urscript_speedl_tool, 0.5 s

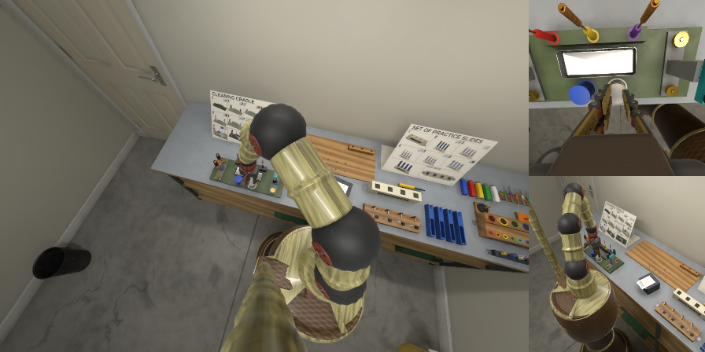R -72 936 366, 0 100 1, 96 0 -27, 23. Base. Camera 1017, 0 92 39, 100 0 0

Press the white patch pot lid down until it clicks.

speedl(in_tool([-0.002, 0.002, 0.026, 0.00, 0.00, 0.00]), a=5)
rq_move(211)
set_base([0.000, 0.000, 0.000])
